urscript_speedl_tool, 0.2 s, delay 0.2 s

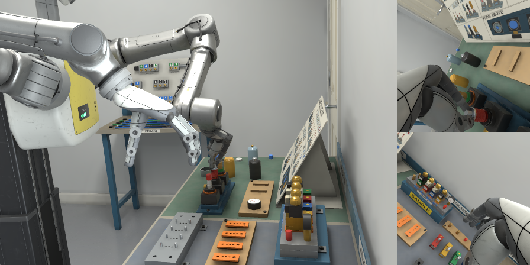R -91 229 760, 0 100 0, 100 0 -8, 104, tips 9 -10 133, 25 112 135, 7 113 135, -11 113 131. L 16 416 1268, -31 92 23, -57 1 -82, 2, tips 16 -38 134, 17 -62 135, 7 -49 68, -11 -47 61. Base. Camera 535, -2 24 97, 100 8 0

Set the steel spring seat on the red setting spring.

speedl(in_tool([0.000, 0.000, 0.000, 0.00, 0.00, 0.00]), a=5) # right
rq_move(0) # right
set_thumb([0.000, 0.000, 0.000]) # right
set_index([0.000, 0.000, 0.000]) # right
set_middle([0.000, 0.000, 0.000]) # right
set_ring([0.000, 0.000, 0.000]) # right
speedl(in_tool([0.001, 0.001, -0.001, 0.01, 0.00, 0.03]), a=5) # left
rq_move(243) # left
set_thumb([-0.001, 0.013, 0.001]) # left
set_index([-0.005, -0.012, 0.001]) # left
set_middle([0.000, 0.000, 0.000]) # left
set_ring([0.000, 0.000, 0.000]) # left
set_base([0.000, 0.000, 0.00])
